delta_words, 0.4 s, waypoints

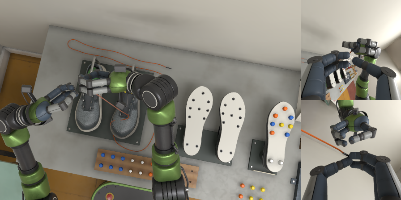R -211 917 178, -100 2 1, -3 -82 -58, 0, tips 0 -5 129, 12 5 131, -12 4 130. L -224 944 153, 87 0 49, 27 -83 -48, 5, tips 0 12 130, 12 -10 131, -12 -10 131. Base. Camera 1452, -1 99 13, 100 1 0

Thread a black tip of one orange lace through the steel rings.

R right 0 tipaway 0t500501500i500498499m500499500 L near 1 tipaway 0 close 1t500499500i500500500m500501500
